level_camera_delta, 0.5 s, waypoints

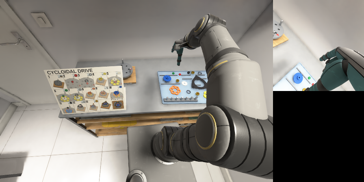R 196 357 441, 0 100 0, -10 0 99, 61, tips 13 -11 103, 13 89 104, 5 37 63. Base. Head -6 57. Camera 689, 0 83 55, 100 0 0

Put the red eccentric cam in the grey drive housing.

R500500500500500500501t500500500i501500500m500500500 B510481500
